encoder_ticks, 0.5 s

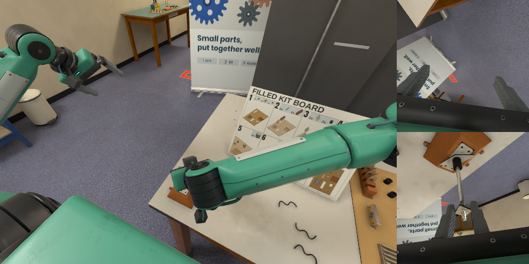R joints 95 -2 -106 121 -142 70 -86, 394 200 925, 49 50 -71, -71 70 0, 26. L joints -15 73 46 118 80 -85 62, 490 550 1095, 65 -6 -76, -53 67 -51, 110. Torso joints 591. Base. Camera 128 38 1385, 65 30 -70, 42 -91 0
3126,2022,844,3428,436,2848,1064,26,1879,2874,2577,3391,2957,1084,2756,110,591,0,0,2048

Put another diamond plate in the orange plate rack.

3135,2105,904,3479,490,2878,1130,0,1879,2876,2576,3391,2957,1084,2758,110,590,0,0,2048
